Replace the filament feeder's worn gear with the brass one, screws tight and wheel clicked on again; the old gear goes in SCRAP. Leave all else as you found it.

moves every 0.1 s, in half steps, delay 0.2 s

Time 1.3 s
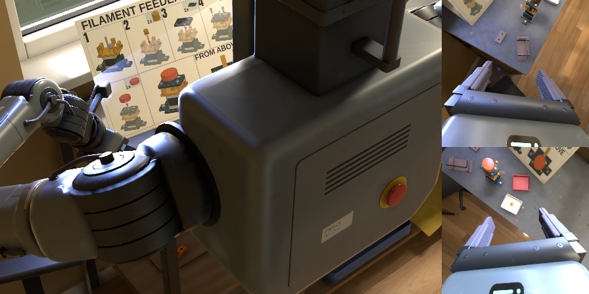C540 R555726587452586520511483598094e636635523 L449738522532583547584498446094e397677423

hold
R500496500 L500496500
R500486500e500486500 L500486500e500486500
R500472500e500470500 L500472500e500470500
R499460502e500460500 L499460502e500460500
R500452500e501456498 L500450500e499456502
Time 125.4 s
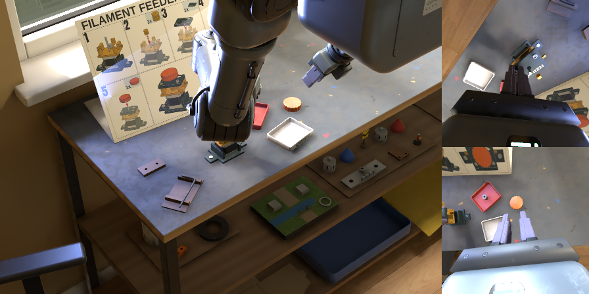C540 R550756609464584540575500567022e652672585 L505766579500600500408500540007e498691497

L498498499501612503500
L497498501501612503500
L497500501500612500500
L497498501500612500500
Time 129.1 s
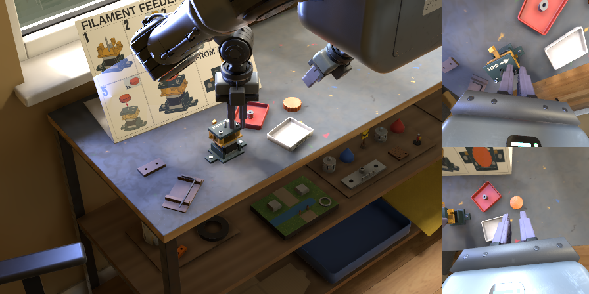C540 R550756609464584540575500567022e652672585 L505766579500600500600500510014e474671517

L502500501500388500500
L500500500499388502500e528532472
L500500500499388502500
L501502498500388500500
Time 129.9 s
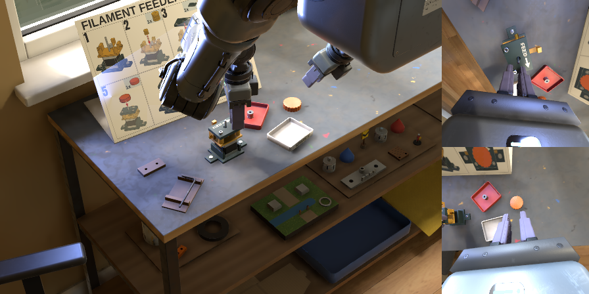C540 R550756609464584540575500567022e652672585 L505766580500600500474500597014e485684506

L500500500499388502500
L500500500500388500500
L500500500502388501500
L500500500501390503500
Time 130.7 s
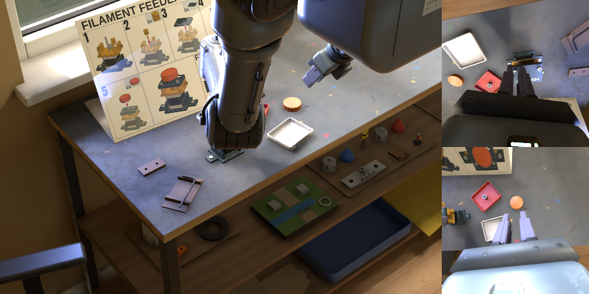C540 R550756609464584540575500567022e652672585 L505766579501600500409500459014e503693494

L499500502502390501500
L500500500502388501500
L500500500500388500500
L500500500500396500486
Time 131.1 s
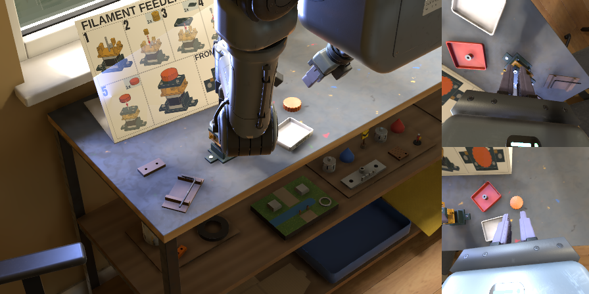C540 R550756609464584540575500567022e652672585 L505766579501600500472500404014e508694491

L500500500499424502500
L498500499499458502500
L497500501500484500500
L500500500500496500500
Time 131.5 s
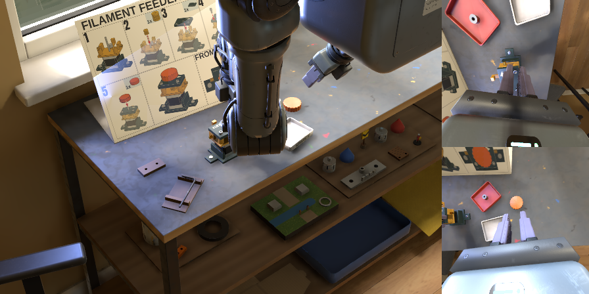C540 R550756609464584540575500567022e652672585 L505766579500600500538500407014e512694491

hold
hold
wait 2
L501500503500524500500
L501500503500552500500
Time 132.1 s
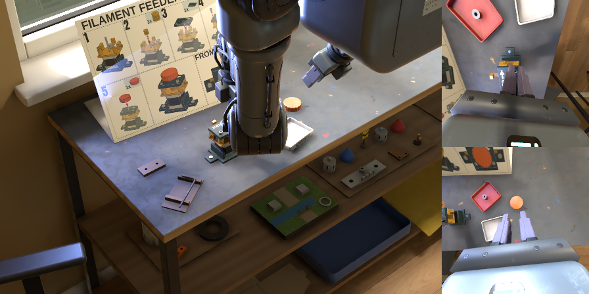C540 R550756609464584540575500567022e652672585 L505766579500600500542500409007e512694491

L501500503500580500500
L501500503502602501500
L502500501502610501500
L500500500500612500500
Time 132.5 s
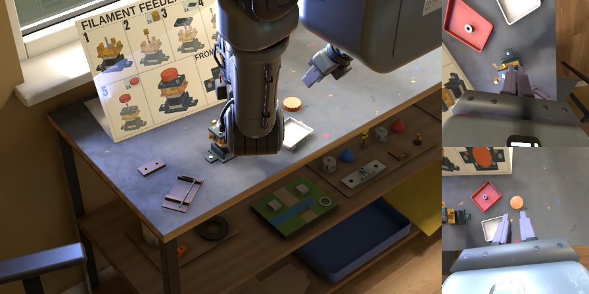C540 R550757609464584540575500567022e652672585 L505766579500600499506499400007e510694491

L500500500498612499500e473496510
L500500500500612500500
L500500500500612500500
L500500500499612502500
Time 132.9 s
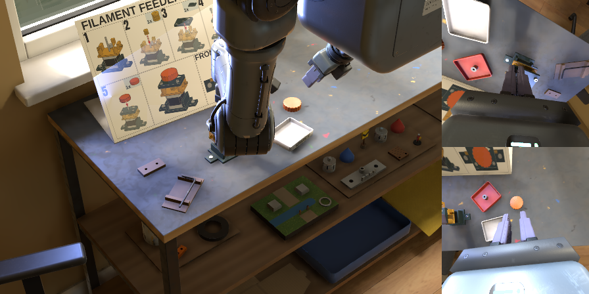C540 R550756609464584540575500567022e652672585 L505766580500600500428500430007e506694491

L500500500499610502500
L498500499500610500500
L498500499500612500500e456480532
L498500499499612502500
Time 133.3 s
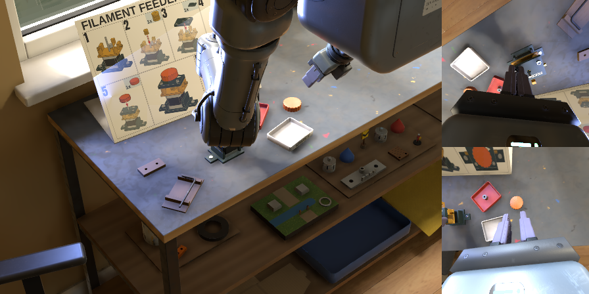C540 R550756609464584540575500567022e652672585 L505766580500600500400500509007e500692495

L498500499499612502500
L498500499501612503500
L498500499502612501500
L497500501500610500500
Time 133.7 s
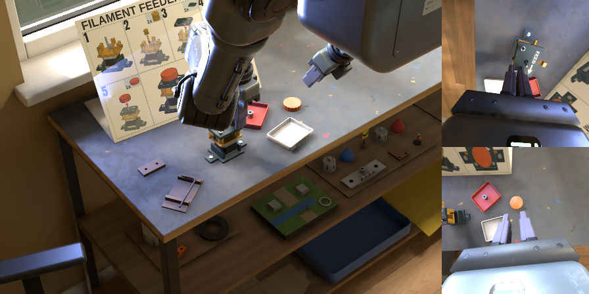C540 R550756609464584540575500567022e652672585 L506766579501600500442501582007e490687503

L497500501499610502500
L497500501501612503500
L497500501502612501500
L497500501500612500500
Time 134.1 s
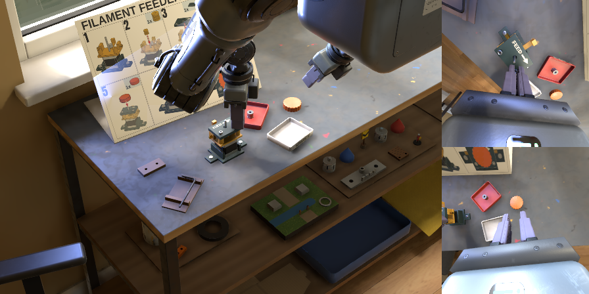C540 R550756609464584540575500567022e652672585 L506766579500600500524500597007e481681509

L497500501500612500500
L497500501502610501500
L497500503502610501500e484476518
L499500504502612501500
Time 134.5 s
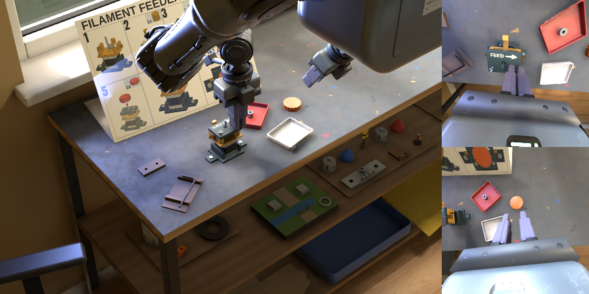C540 R550756609464584540575500567022e652672585 L505766579501600499590500544007e475674515

L499500502502612501500
L499500502500612500500
L499500502500614500500
L499500502502614501500
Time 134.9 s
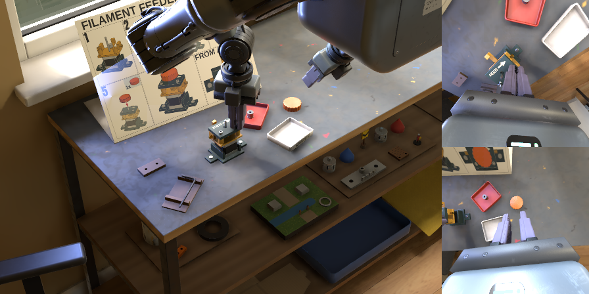C540 R550756609464584540575500567022e652672585 L505766579500600500592500461006e472668519

L499500502502614501500
L501500503500606500510
L500500500500576500506
L500502500500542500500
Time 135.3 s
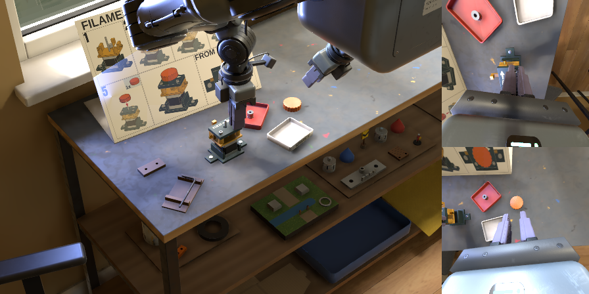C540 R550757609464584540575500567022e652672585 L505766579500600500530500405007e470661525

L502502501500518500500
hold
L499498502
L498498499500500500500
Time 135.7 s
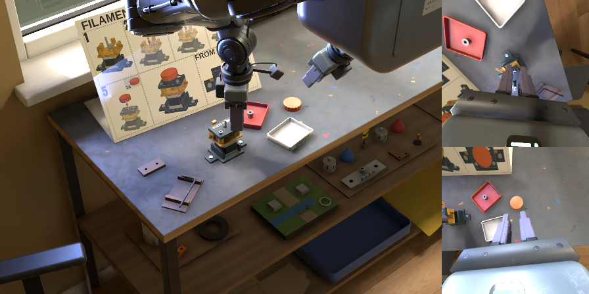C540 R550756609464584540575500567022e652672585 L505766579500600500491500400017e470657528

L500500500
hold
hold
hold
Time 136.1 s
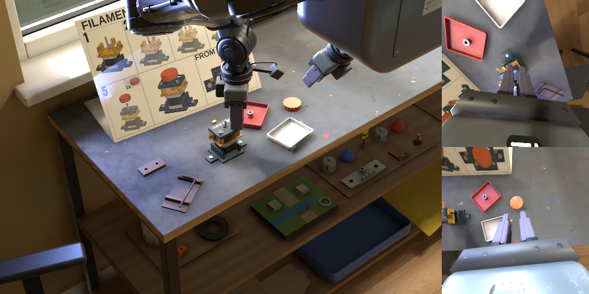C540 R550756609464584540575500567022e652672585 L505766579500600500491500400013e469657528

hold
L500500500500496500500
L500498500500476500500
L498496499500452500500e497518482
L500494500500422500500
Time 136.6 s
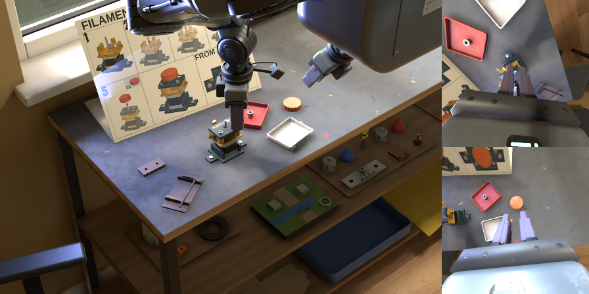C540 R550756609464584540575500567022e652672585 L505766579500600500492500400013e470657528

L501492498500398500500
L500486500500390500500
L500484500500388500500
L500484500500388500500
